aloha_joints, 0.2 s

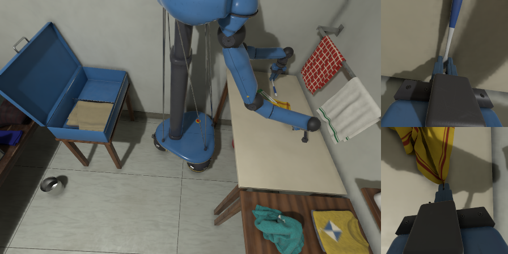R joints 17 29 63 38 -90 -121, 627 -242 324, 21 58 -79, 93 13 34, 2. L joints -2 25 75 0 -100 -88, 586 201 311, 0 0 -100, -100 -1 0, 12. Torso joints 666. Base. Camera -99 -966 1215, 6 58 -81, 99 3 10
[-0.030, 0.437, 1.307, -0.002, -1.745, -1.534, 0.13, 0.302, 0.497, 1.099, 0.662, -1.563, -2.105, 0.02, 0.666, 0.000, 0.000, 0.000]

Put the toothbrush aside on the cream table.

[-0.028, 0.438, 1.278, -0.002, -1.719, -1.543, 0.02, 0.301, 0.497, 1.100, 0.662, -1.563, -2.105, 0.00, 0.666, 0.000, 0.000, 0.000]
